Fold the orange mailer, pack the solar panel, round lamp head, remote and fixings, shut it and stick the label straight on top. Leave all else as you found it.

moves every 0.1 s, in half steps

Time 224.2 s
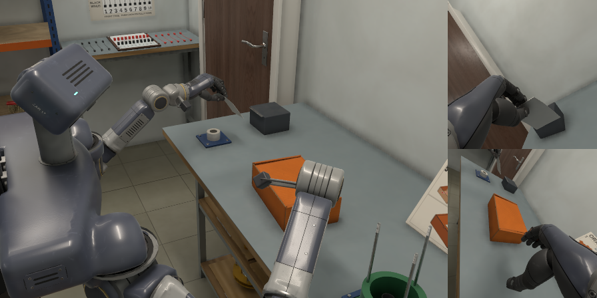C527 R545642442506597523523476594077t515500625i521593625m504593625r487594622l473593607e517633339 L499634591566562543448579466000t515458623i522447625m505446625r488451621l472449609e395673541

Rt500511500i500487500r500488500l500482502 L562498386500510500500
Rt500511500i500487500m500488500r500488500l500487500 L560498388500510500500e550514499
Rt500510500i500488500m500488500r500488500l500490500 L559498390500510500500e551508502
Rt500510500i500488500m500488500r500488500l500495500 L559498392500510500500e560506500
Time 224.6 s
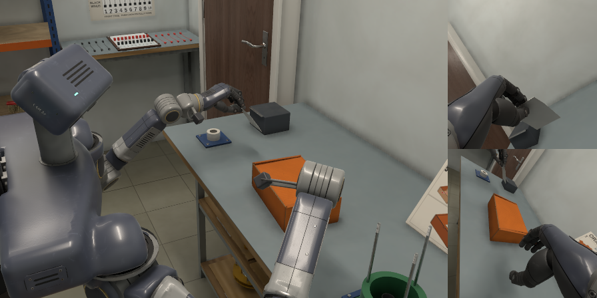C527 R545642442506597523524476594047t515514625i521575625m504577626r487578622l473573609e517633339 L513634566569562538446579471000t515458623i522447625m505446625r488451621l472449609e406677541

Rt500510500i500494500m500489500r500489500l500496500 L561500390500512500500e565504497
Rt500510500i500496500m500494500r500495500 L561500390500512500500e569502496
Rt500502499m500499499r500497500 L559498392500510500500e574498493
Rt501509498i500492499m500496499 L559498392500510500500e577494490
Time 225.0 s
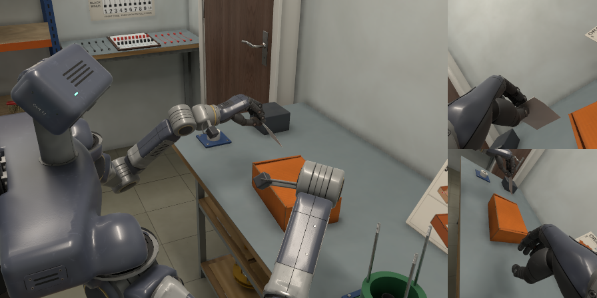C527 R545642442506597523524476594028t515525625i520568625m504567625r487568622l473569609e517632339 L526634542572562532444579475000t515458623i522447625m505446625r488451621l472449609e421678540

Rt500502500i501500500m500499500 L559498390500512500500e580490487
R503500505502500501500t500511498i500497499m500497499 L559500392500512500500e579490482
R528498535507502504500t499499501i500502501m500501501 L555502399500510500500e575490477
R555498565512502508500 L551506412501508498500e565492474
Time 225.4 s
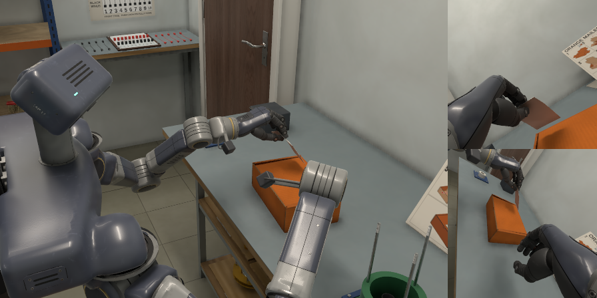C527 R548641445505596526525474593018t515532623i521565625m504565625r487567622l473569609e519633342 L540634518574562526441579480000t515458623i522447625m505446625r488451621l472449609e439675536

R567498581514502508500m500501501 L539518442501506498500e537502477
R568498583516502509500 L525528470
R565498580516504509500 L508526488
R563498580514504508500e530508581 L493522494t501489496m500505498
